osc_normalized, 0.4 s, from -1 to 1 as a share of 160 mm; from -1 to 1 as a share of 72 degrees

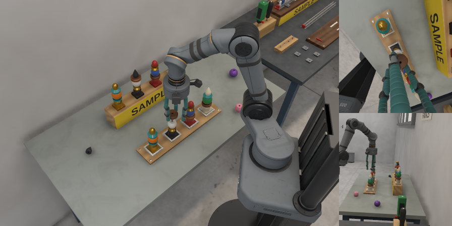R 440 -130 1014, 0 0 -100, 95 -32 0, 56. Base. Camera 276 707 2027, 14 -63 -76, -98 -22 0

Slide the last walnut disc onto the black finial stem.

[0.006, 0.002, -0.065, 0.007, 0.002, 0.000, 0.20, 0.000, 0.000, 0.000]
